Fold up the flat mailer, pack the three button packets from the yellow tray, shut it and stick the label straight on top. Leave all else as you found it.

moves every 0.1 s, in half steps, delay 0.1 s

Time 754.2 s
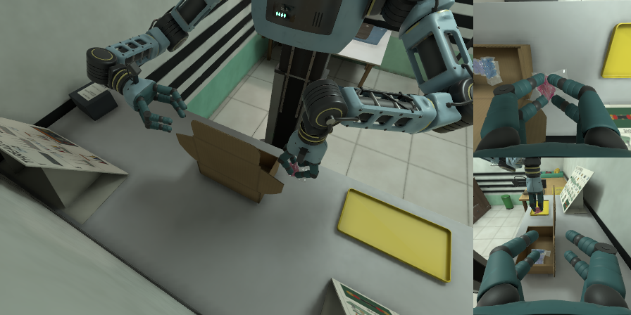C555 R461601357582534454451501413040t518472631i519528631m481528631r481472632e445596452 L538624334500600500587500450002t518501627i519483629m481488627r481507626e613581344

L355534577
L389572560
L426608540
L463628520
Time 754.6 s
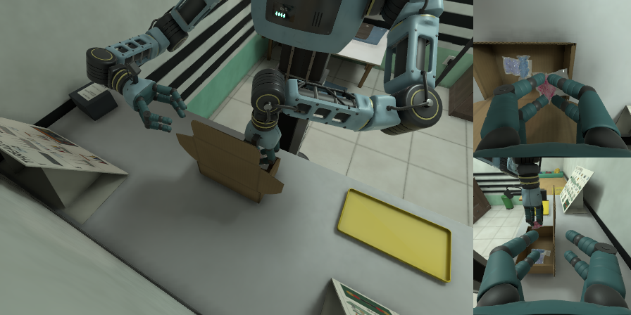C555 R461601357582534454451501413040t518472631i519528631m481528631r481472632e445596452 L515628346500600500587500450002t518501627i519483629m481488627r481506626e590585346

L489630508
L501612502
L504588500
L504556500
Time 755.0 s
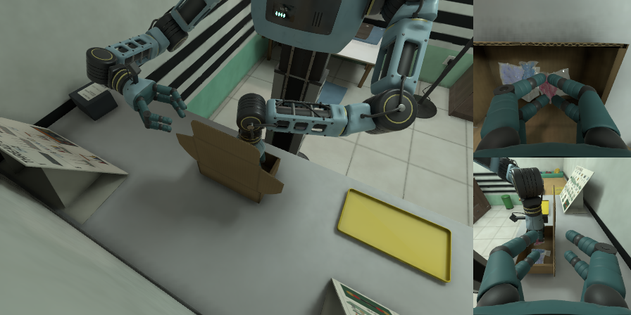C555 R461601357582534454451501413040t518472631i519528631m481528631r481472632e445596452 L509647348500600500587500450002t518501627i519483629m481489627r481506626e586591350

L504528500500500500500
hold
L504502500
hold
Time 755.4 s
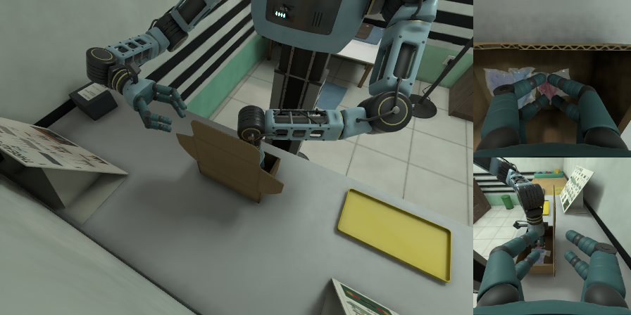C555 R461601357582534454451501413040t518472631i519528631m481528631r481472632e445596452 L510654348500600500587500450002t518501627i519483629m481489627r481506626e586593352

hold
hold
hold
R507498501 L504500500
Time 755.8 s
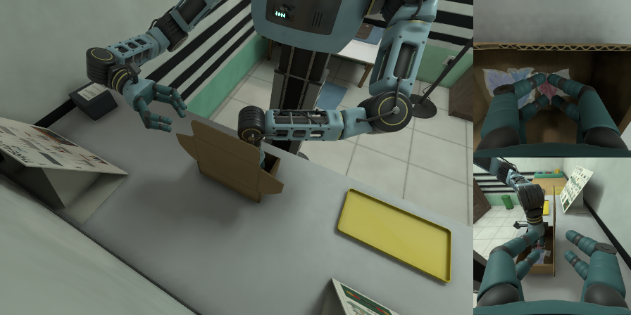C555 R461601357582534454451501413040t518472631i519528631m481528631r481472632e445596452 L510654348500600500587500450002t518501627i519483629m481489627r481506626e586593352

L506500499
hold
R504498500
hold
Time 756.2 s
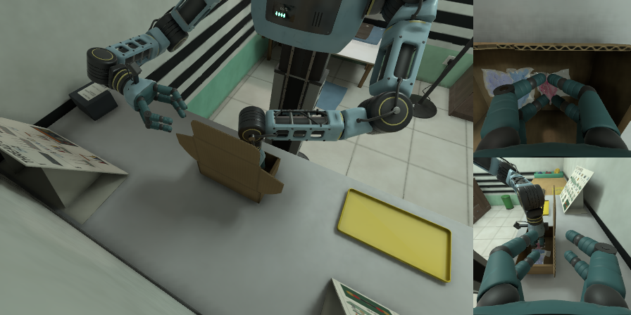C555 R462601357582534454451501413040t518472631i519528631m481528631r481472632e445596452 L510654348500600500587500450002t518501627i519483629m481489627r481506626e587593352

hold
hold
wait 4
R511498496 L503496501t500508502i500498502m500492504r500512505
R522498490 Lt500534504i500487503m500480504r500526506
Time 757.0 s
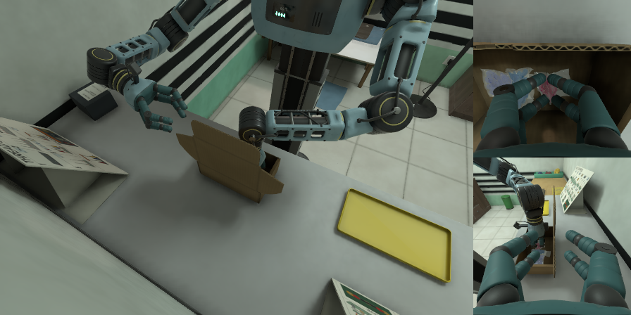C555 R462600356582534454451501413040t518472631i519528631m481528631r481472632e445596452 L510654348500600500587500450003t518502627i519483629m481488628r481508626e587593352

R531498486 L503494501t500538503i500485503m500477504r500530506
R533498485 L503494501t500523501i500489501m500487501r500515502
R526498488 L503488501t500502500i500497500m500497500r500503500
R515498494 L503478501t500494500r500497499
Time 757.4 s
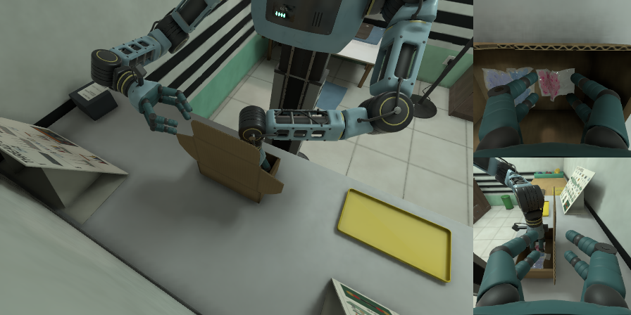C555 R465600354582534454451501413040t518472631i519528631m481528631r481472632e446597451 L510653348500600500587500450049t518535631i519471631m481469631r481531632e587593352

L503460501t500494500m500502500
L503442501
L505418502498500501500e505470479
L512402500495500503500m500501500
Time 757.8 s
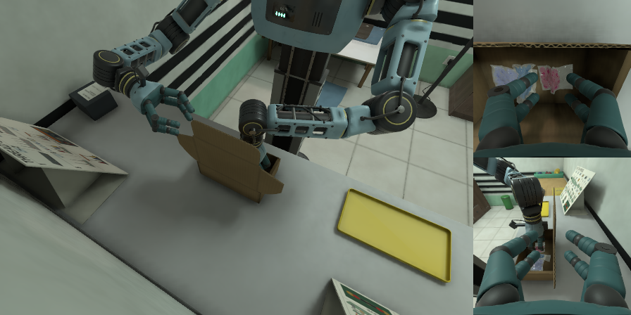C555 R466600354582534454451501413040t518472631i519528631m481528631r481472632e446597450 L510646348500600500587500450041t518528631i519471631m481471631r481529631e587591350

L530406493486500508500
L551424488475500513500
L567454482467500518500
L576478481463500520500
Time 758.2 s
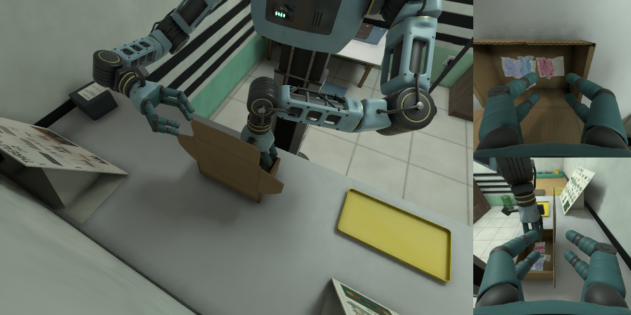C555 R466600354582534454451501413040t518472631i519528631m481528631r481472632e446597450 L516633346494599489587500450041t518528631i519471631m481472631r481529631e595587346

L576494481465500519500
L567502484469500519500
L547502490479500511500
L527502495488500507500
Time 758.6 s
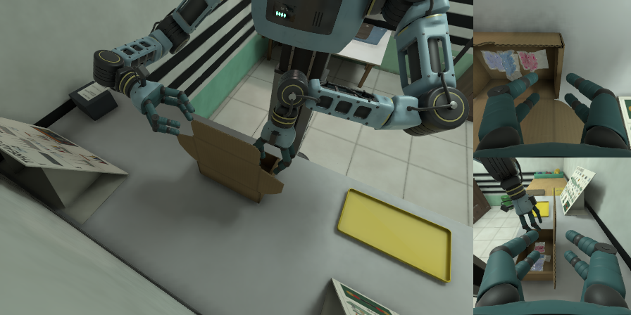C555 R467600354582534454451501413040t518472631i519528631m481528631r481472632e446597450 L525633343485595474587500450041t518528631i519471631m481472631r481529631e607586346

hold
hold
hold
hold
R518498495t500505500i500495500m500495500r500506500 L504516503t500495500i500505500m500505500r500495500
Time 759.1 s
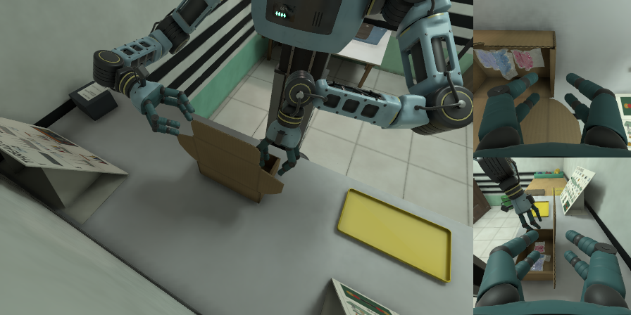C555 R466600354582534454451501413040t518472631i519528631m481528631r481472632e446597450 L527633342483594470587500450041t518528631i519471631m481472631r481529631e612586346

R532498487 L501536502
R545498478t500505500i500495500r500506500 L501560502t500495500i500506500m500505500r500495500
R552498474t500505500i500495500m500495500r500506500 L502572499t500495500i500506500m500505500r500495500
R552498474t500505500i500495500m500495500r500506500 L503574501t500495500i500506500m500505500r500496500
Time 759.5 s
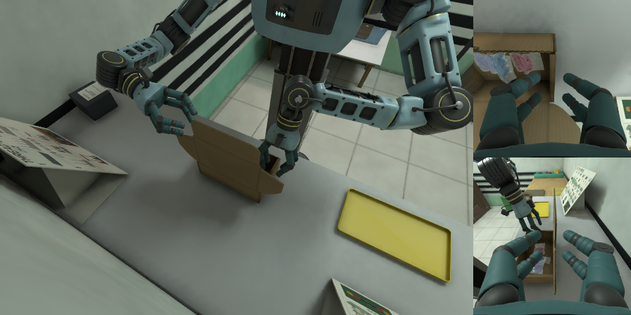C555 R470600352582534454451501413031t518477631i519524631m481524631r481477632e447598449 L527637343483594470587500450032t518523631i519476631m481476631r481524631e612588347

R548498476t500505500i500495500r500506500 L503566501t500495500i500506500m500505500r500496500
R534498484500502500500t500505500i500495500m500496500r500506500 L501546502t500495500i500506500m500505500r500496500
Rt500505500i500495500m500496500r500506500 Lt500495500i500506500m500505500r500496500
Rt500505500i500495500m500496500r500506500 Lt500495500i500506500m500505500r500496500
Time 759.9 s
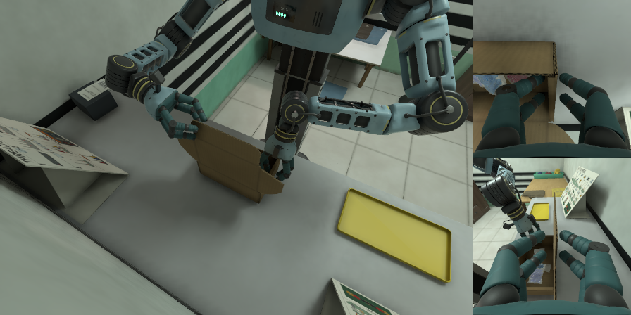C555 R477600348582534454451501413019t518483631i519518631m481519631r481484632e449599446 L527648342483594470587500450019t518517631i519483631m481482631r481520631e612591349

Rt500505500i500495500m500496500r500506500 Lt500495500i500506500m500505500r500496500
R503500501t500505500i500495500m500496500r500506500 Lt500495500i500506500m500505500r500496500
Rt500506500i500495500m500496500r500506500 Lt500495500i500506500m500505500r500496500
Rt500506500i500495500m500496500r500505499 Lt500501500i500500499m500505500r500496500
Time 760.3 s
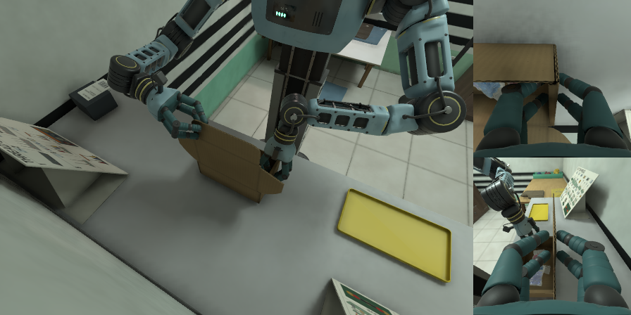C555 R478600347582534453450501413006t518490631i519512631m481514631r481492632e449599446 L527649342483594470587500450007t518512631i519489632m481488631r481515631e612591350

R502500504498500501500t500505500i500495500m500496500 Li500500499m500501500r500496500
R503500505491500505500i500500499m500496501r500501500 Lr500496500
R505500509482500512500t500502499i500498499m500499500r500502499 Lt500494498i500508497m500507497r500496498
R509502513464500522500t500507496i500489495m500492496r500511495 Lt500488496i500517493m500516493r500486494
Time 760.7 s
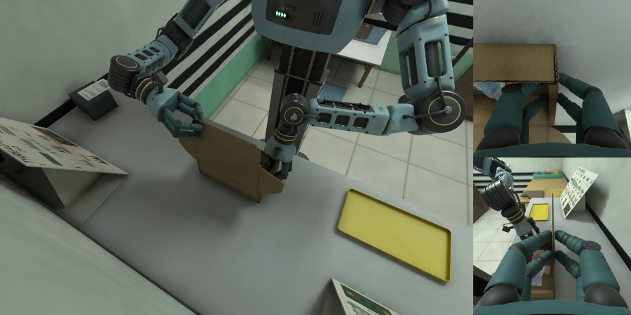C555 R478600347582534453450500413000t518494632i519510632m481511631r481494632e449599446 L527649342483594470587500450009t518513631i519488631m481489632r481512631e612591350

R512502518450500529500t500512493i500479490m500483490r500519489 Lt500483492i500525487m500524487r500478488
R514506522438500536500t500515491i500473485m500478487r500525485 Li500525487m500525487r500478488
R513508525431500540500t500514492
R513512525425498543500t500513493m500480489 Lm500524487
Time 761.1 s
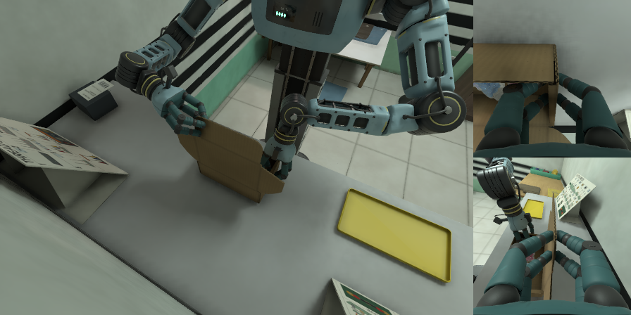C555 R479601350576533444453469417000t519497630i519510631m481508630r481495631e451603455 L527649342483594470587500450004t518510630i519491631m481491631r481511630e612591350

R512516523424498544500i500475486
R511518521424500544500
R511522519424500544500
R510524518424500544500
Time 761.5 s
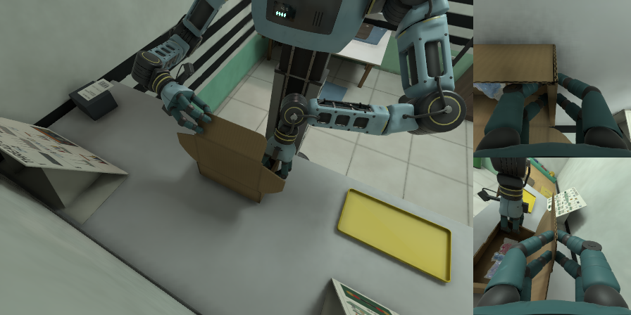C555 R481603353570524433464431437000t519497630i519510631m481508630r481494631e457608464 L527649342483594470587500450004t518510630i519490631m481491631r481511630e612591350

R508526514423500546500
R507528512423500546500
R505528509425502546500
R504528507425502543500
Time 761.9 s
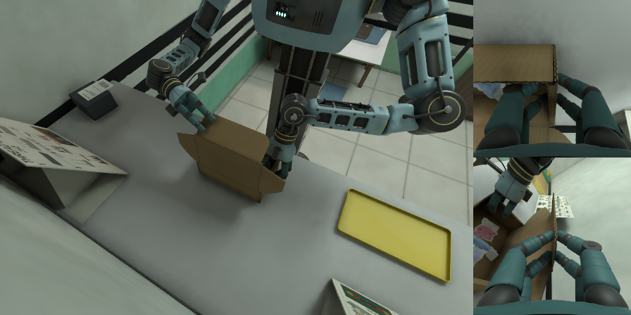C555 R482606355566513426481408466000t519497630i519510631m481508630r481494631e464613468 L527649342483594470587500450004t518510630i519490631m481491631r481511630e612591350

R500526504431502540500
R499522503441500534500
R500518500454500528500t500512494i500474485r500525484
hold
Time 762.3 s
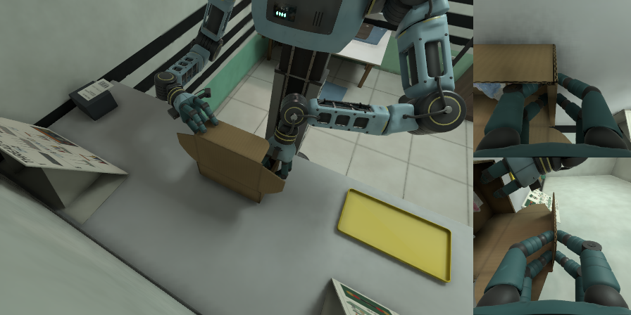C555 R482610355565499424501400502000t519497630i519510631m481508630r481495631e474617469 L527649342483594470587500450004t518510630i519490631m481491631r481511630e612591350

hold
hold
R499500503496502502500
hold
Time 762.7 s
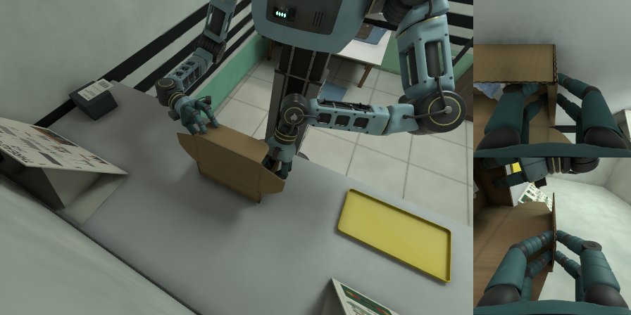C555 R482611355565495424508401514000t519497630i519510631m481508630r481495631e476618467 L527649342483594470587500450004t518510630i519490631m481491631r481511630e612591350

hold
hold
R499496503507500496500t500509496i500480490m500485493r500519490 Lt500489495i500519490m500518491r500484492
R499492503518500490500t500503499i500493497m500495498r500507497 Lt500496499i500507498m500506498r500494498
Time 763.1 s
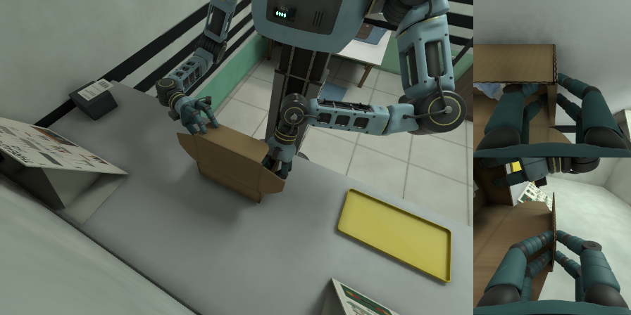C555 R482611355565494424508401514000t519497630i519510631m481508630r481495631e477618467 L527649342483594470587500450004t518510630i519490631m481491631r481511630e612591350

R499484503532500483500t500499500i500501500m500501500r500499500 Lt500501500i500499500m500499500r500501500
R497480504542500477500t500497500i500503500m500503500r500497500e455484513 Lt500503500i500497500m500497500r500503500
R497480504544500476500t500495500i500504500m500505500r500495500 Lt500505500i500495500m500495500r500505500
R494484506539500479500t500481500i500515499m500518500r500482499 Lt500518500i500482499m500481499r500518500
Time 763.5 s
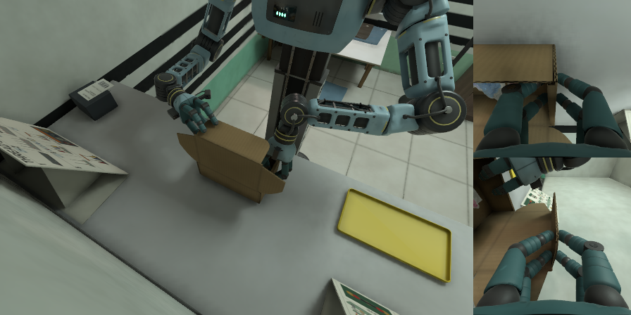C555 R482609355565501424499400498004t519495630i519515632m481511631r481492632e473617469 L527649342483594470587500450009t518513631i519488632m481488632r481513631e612591350

R480486513530500484500t500479500i500520498m500519500r500480499 Lt500515500i500482499m500483499r500514500
R459484525521500489500t500483500i500519497m500513500 L501494502t500510500i500488499m500488499
R430482538514494497500i500514497m500505500r500492500 L501474502i500496500m500496500
R411480546509486509500i500502499 L503448501500502500500
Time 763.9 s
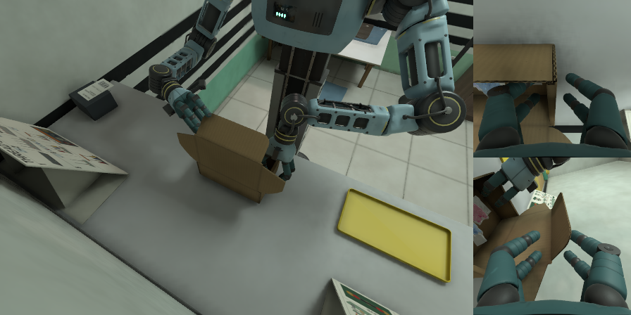C555 R477607358565508425490402481047t519473631i519536630m481528631r481473631e466613471 L527648342483594470587500450041t518528631i519471631m481472631r481527631e612591349

R416484539495476528500i500494501 L505414497499510503500
R435488524481466545500i500491501 L510390490497524506500
R459496509469460556500i500493501 L519392481495544512500
R475498500464458563500i500496501 L528408471493564517500
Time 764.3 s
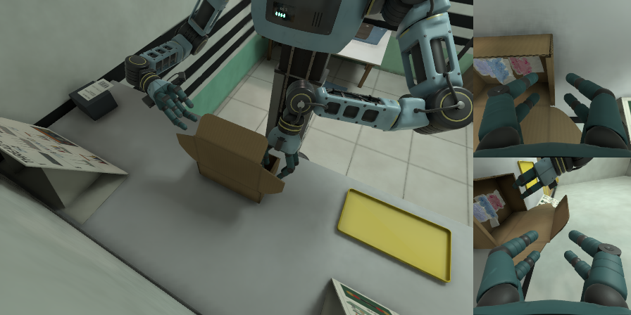C555 R466605363572515433506401484043t519472631i519531630m481528631r481472631e459610470 L528636342479593471583501445040t518528631i519472631m481472631r481528631e614588348

R485500497462456564500 L533426464494578522500
R486500496460456565500 L534436461493584524500
R486502496460456565500 L534442461493586524500
R484502495460456565500 L533442460493586524500
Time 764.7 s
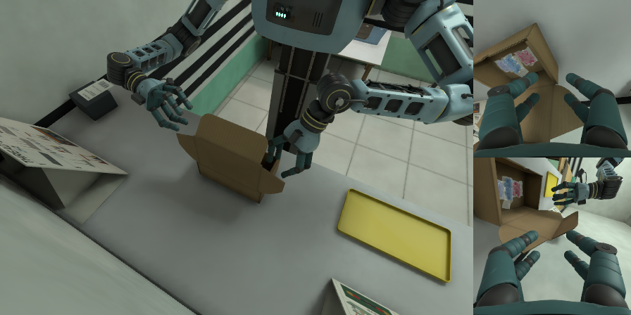C555 R463606362579529446540409510040t519472631i519528631m481528631r481472631e453606461 L532625337460589481555507417040t518528631i519472631m481472631r481528631e628578348

R484502495460456565500 L532444458493586524500
R485502497460456565500 L531442456491586525500
R485502497460456565500 L531442456492586527500
R486502496460456565500 L528444455492586527500
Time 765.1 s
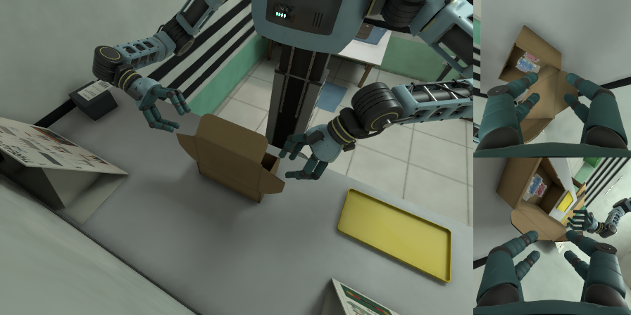C555 R461607362578545456562432539040t519472631i519528631m481528631r481472631e449601454 L536616330445583500512508401040t518528631i519472631m481472631r481528631e640570351

R487502498460456565500 L516448446492586527500
R486502496460456565500 L501456438493580524500e447514470
R486502499462458564500 L480474438494560519500e429516461
R486502499463460561500 L465492444
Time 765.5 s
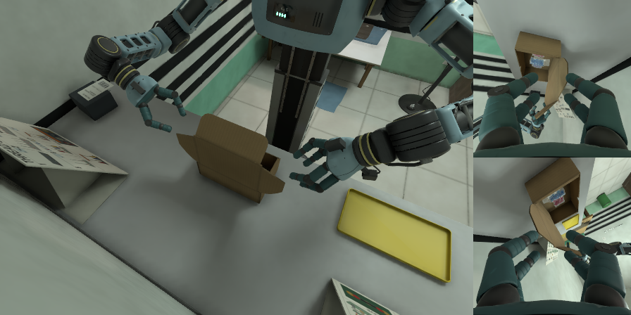C555 R458608361567564463567470568040t519472631i519528631m481528631r481472631e445596451 L538608321439575525464502407040t518528631i519472631m481472631r481528631e636570349

R488500500469466551500 L468502463
R492502502475472541500
R496500502485482526500
hold
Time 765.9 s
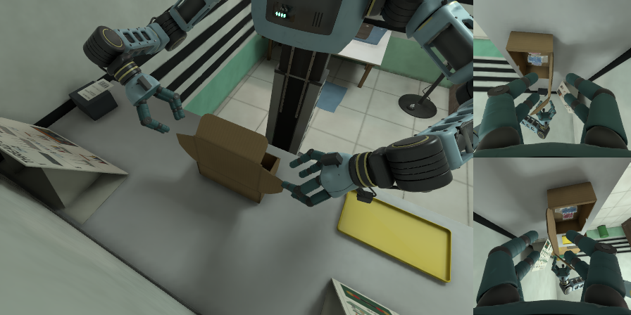C555 R456609360557573463559495581040t519472631i519528631m481528631r481472631e444594451 L534609316439574529458501409040t518528631i519472631m481472631r481528631e630571346

hold
hold
hold
hold
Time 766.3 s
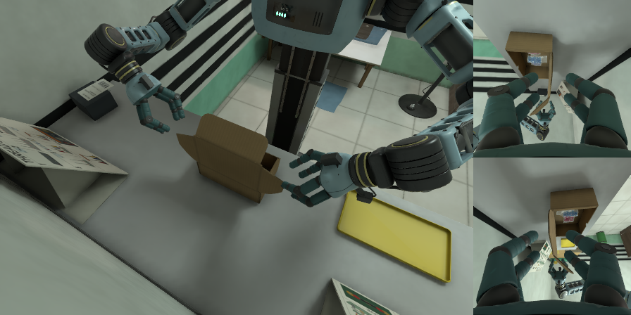C555 R456609360555575463557499582040t519472631i519528631m481528631r481472631e443594451 L534609316439574529458501409040t518528631i519472631m481472631r481528631e629572346

hold
hold
hold
R499500503 L499500503
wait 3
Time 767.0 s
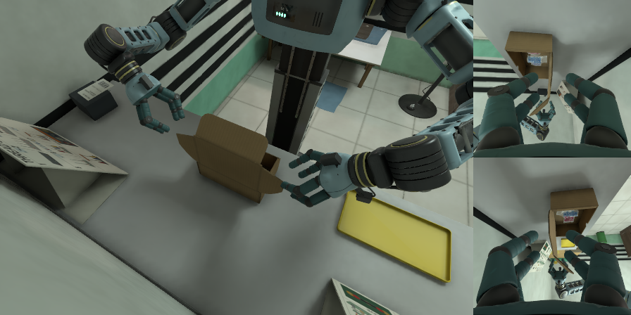C555 R456609360555575463557499582040t519472631i519528631m481528631r481472631e443594451 L534609316439574528458500409040t518528631i519472631m481472631r481528631e629572346

hold
R512512498498502501500t500504500i500495500m500495500r500505500 L491512509498498501500t500495500i500505500m500505500r500496500
R524526489496502502500 L482526517496496502500
R534540484495504503500t500504500i500495500r500505500 L472540524495494503500t500495500i500505500m500505500r500496500
R540546481495504503500t500504500i500495500m500496500r500505500 L467546527495492503500t500495500i500505500m500505500r500496500
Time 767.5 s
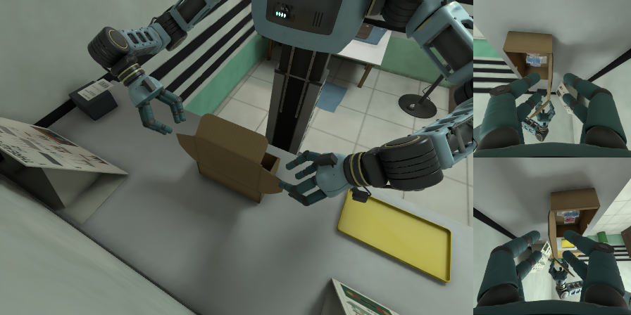C555 R458612359554575461558501582032t519476631i519524631m481524631r481476631e445596451 L531612317438574527459499409031t518523631i519476631m481476631r481524631e629573346

R541548480495504503500t500504500i500495500m500496500r500505500 L467548527495490503500t500495500i500505500m500505500r500496500
R538544482495504503500t500504500i500495500m500496500r500505500 L469544526495492503500t500495500i500505500m500505500r500496500
R527532487t500504500i500495500m500496500r500505500 L479532520t500495500i500505500m500505500r500496500
Rt500504500i500495500m500496500r500505500 L487516514496496502500t500495500i500505500m500505500r500496500
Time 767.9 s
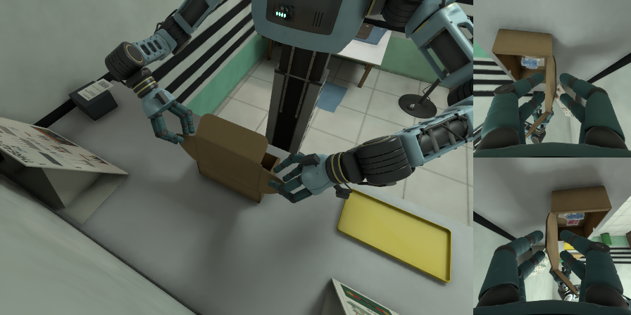C555 R464618356553574459559503581023t519480631i519519631m481520631r481481631e447598452 L527618321437574523463497407021t518518631i519481631m481481631r481521631e628575346

Rt500504500i500495500m500496500r500505500 L495506507t500495500i500505500m500505500r500496500
Rt500504500i500495500m500496500r500505500 Lt500495500i500505500m500505500r500496500
Rt500504501i500495500m500496501r500505500 Lt500495500i500505500m500505500r500496500
Rt500504500i500495500m500496500r500505500 Lt500495500i500505500m500505500r500496500
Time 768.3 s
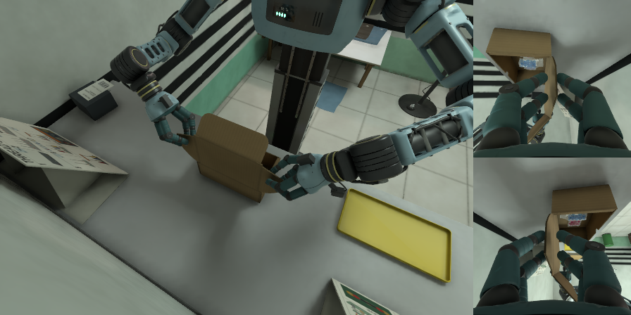C555 R465620355552574458560504580012t519485631i519513631m481515631r481487631e448599452 L526620322436574521464495407010t518512631i519487631m481487631r481516631e628576347

R501500502t500504500i500495500m500495500r500505500 Lt500495500i500505500m500505500r500496501
Rt500505500i500495500m500495500r500505500 Lt500495500i500505500m500505500r500496501
Rt500505500i500495500m500495500r500505500 Lt500501500i500505500m500501500r500496500
R502498504499502498500t500505500i500496500m500495500r500504500 Li500501500r500494500
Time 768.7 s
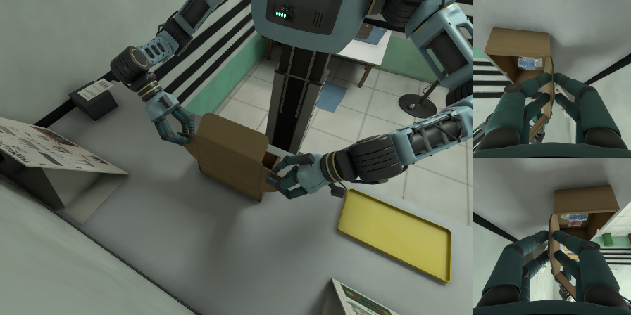C555 R465620355552574458560504580002t519490631i519508631m481510631r481492631e448599452 L526620322436574521464495407000t518508632i519491632m481490632r481512631e628576347

R506498506499512498500t500501499i500498499m500498499r500502499 L503500505501490502500t500501499m500500499
R508500511499522498500t500509495i500486492m500486493r500514492 L504500511501478502500r500495500
R510500515499534498500t500517491i500474484m500474485r500526484 L507500517501466502500t500494497i500509496m500509496r500494496
R515500519499542498500t500522487i500468477m500468478r500532477 L510500522501458502500t500485493i500522488m500522489r500482489
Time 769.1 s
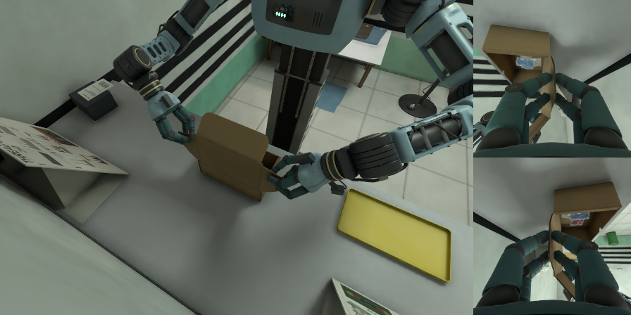C555 R465620356550574454565504576000t519491630i519506631m481508631r481494631e448600454 L526620322434574517470496405002t518510631i519492631m481490631r481507632e630576347

R518500520499548498500i500470479r500531479 L509500525501452502500t500478489i500531480m500532480r500472481
R518500520499550498500 L507500526501450502500t500477487i500531478m500533478r500471480
R518500517499552498500 L504500528502448504500i500530479
R519500515499552498500r500530479 L501500527502450504500
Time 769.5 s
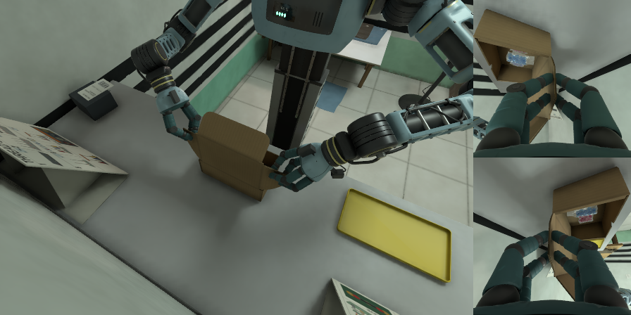C555 R467620358537573443581504558000t519492630i519505630m481508631r481495630e450602462 L527620325432573501494496400000t518508630i519495630m481492631r481505630e636574350

R523500513499552498500 L499500528502450504500
R525500512497550499500 L496500527502450504500e505506504
R525500509498550496500 L494500526502448504500
R524500507498550496500 L491500525502448504500
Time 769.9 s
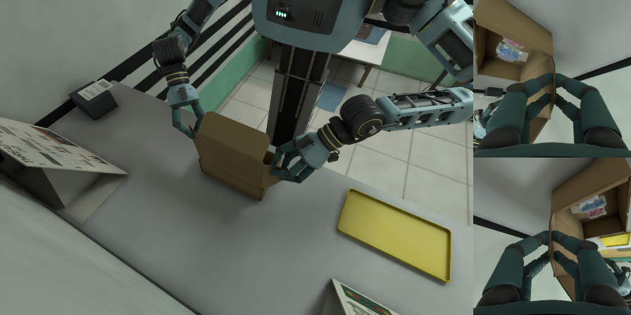C555 R470620360521573435594504534000t519492630i519505630m481508630r481495630e453605468 L527620328433573483521496402000t518508630i519495630m481493630r481505630e639574352

R525500505498552496500 L488500525502448504500
R526500502499552498500 L487500523502448504500
R526500502497552499500 L486500521502448504500
R525500500497550499500 L485500519502448504500
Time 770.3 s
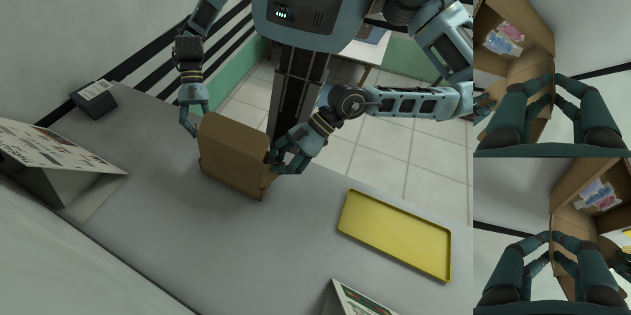C555 R473620361503572431600502507000t519492630i519505630m481507630r481495631e458609469 L526621331440572466546497411000t518508630i519495630m481493630r481506630e636578352

R526500497497550499500 L485500519500448504500
R526500497498550496500e563534466 L483498518500448504500
R525500496499550498500e567532459 L483498518501448502500
R525500496499550498500 L482498517501448502500
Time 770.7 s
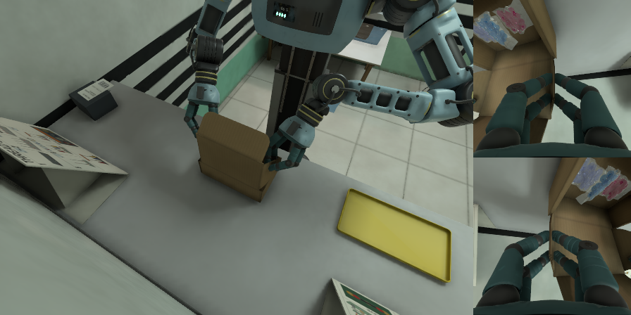C555 R475621361485572432598501480000t519492630i519505630m481507630r481495631e466614465 L524621334450571451569499427000t518508630i519495630m481493630r481506630e629586352

R524500494499550498500 L482500517501448502500
R523500492499550498500 L482500517501450502500
R523500492499546498500 L482500517501454502500
R521500493497540499500t500520489r500531478 L484500516499460503500
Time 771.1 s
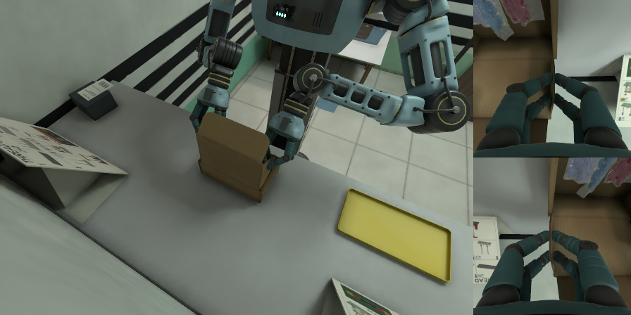C555 R478621359466571439588500452000t519492630i519505630m481507630r481495631e478619457 L522621335465571439587501451000t518508630i519495630m481493630r481506630e614595352

R519504501490528503500 L493504517491472505500t500479488i500531478m500530479r500470479
R517510511482516510500 L501510522482484510500
R519518522470506516500 L508518527470492516500
R520524528464502522500 L513524532463498520500
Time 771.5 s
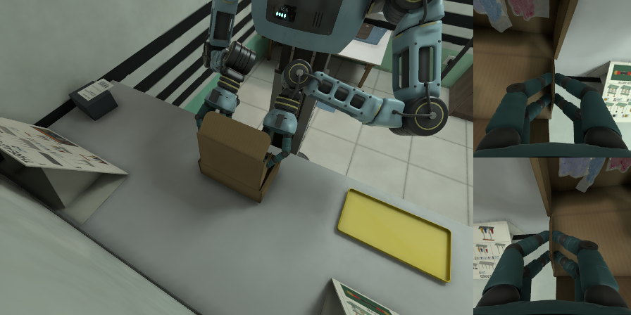C555 R480621360457567439581498441000t519492630i519505630m481507630r481495631e481620456 L521621337471567432593502462000t518508630i519495630m481493630r481506630e609598354

R520530532459498525500 L516530534458500523500
R520534532455498527500 L516532534454502525500
R518536529454498525500 L515536533454502525500
R519538526454498525500 L514536529453502523500e513520525
